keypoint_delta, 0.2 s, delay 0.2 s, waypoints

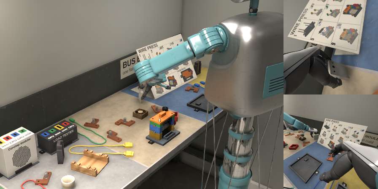R 486 810 2052, -27 82 -51, -88 0 47, 72, tips 15 3 124, 24 90 126, 7 90 125. L 8 946 1951, -42 89 15, 21 25 -94, 48, tips 15 -4 124, 15 -90 125, 6 -44 74. Base. Camera 1002, 1 44 90, 100 -1 0

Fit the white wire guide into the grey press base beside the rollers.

R500500499503501500495499504t500500500i500501500m500499500 L499499499499499511504504493t500495501i500507500m500500500 B500500500
